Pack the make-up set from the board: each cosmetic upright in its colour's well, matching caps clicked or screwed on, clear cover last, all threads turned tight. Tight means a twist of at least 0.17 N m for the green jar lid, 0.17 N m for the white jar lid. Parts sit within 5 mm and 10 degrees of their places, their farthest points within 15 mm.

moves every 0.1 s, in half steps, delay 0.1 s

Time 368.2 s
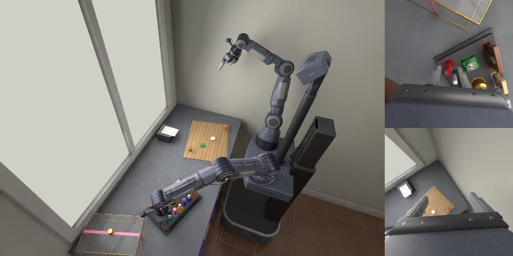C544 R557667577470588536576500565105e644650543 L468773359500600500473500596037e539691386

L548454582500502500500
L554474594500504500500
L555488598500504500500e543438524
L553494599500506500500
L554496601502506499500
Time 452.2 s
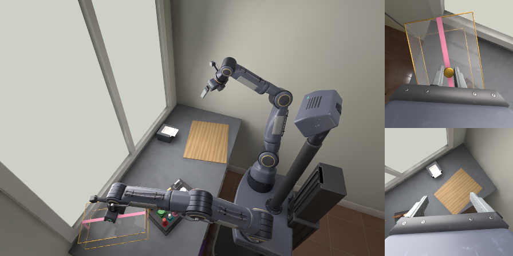C544 R528667497469588536576500565105e615650464 L415735350465594502507500600023e512678337

L593482559502470499500
L593492557501472498500
L593496557499472498500
L591496558500470500500
L591496558500470500500
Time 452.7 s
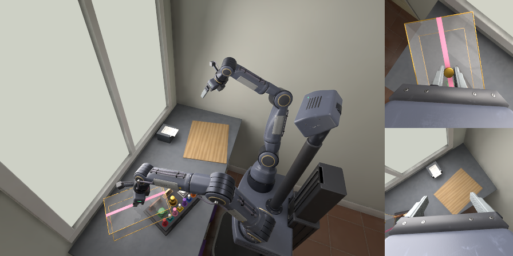C544 R527667498469588536576500565105e615650464 L439732365466594493479500598023e530660343

L593496557502472499500
L593498559502472499500
L591500558500472500500
L593508557499472498500
L590518556499476498500
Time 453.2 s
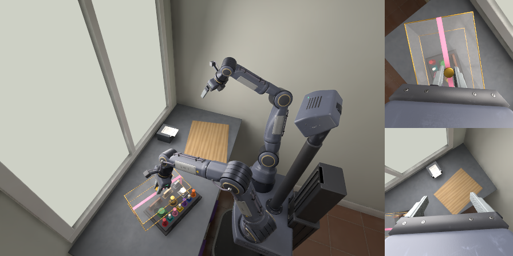C544 R528667498469588535576500565105e615650464 L463733381469594484454500589023e543653350

L572542545500484500500
L544572528
L519588509502498499500
L507584502
L502562499
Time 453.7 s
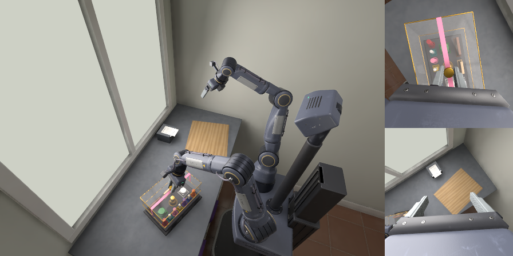C544 R527667498469588535576500565105e615650464 L476749389471594481445500583023e546653358

L504536499
L503514497
L501502498
hold
hold
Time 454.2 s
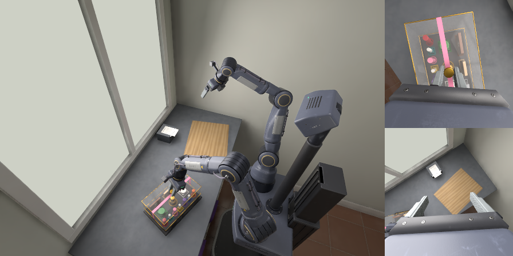C544 R528667498469588535576500565105e615650464 L476757390472594482445500583023e543656362

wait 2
L501508496
L500522494499502498500
L501528496
L502526499
L504520499
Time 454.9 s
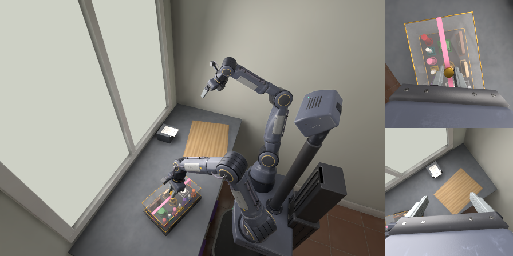C544 R527667498469588535576500565105e615650464 L476761389472594481446501584023e542657364

L503514497
L501506498
hold
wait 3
L501502498500500500526
hold
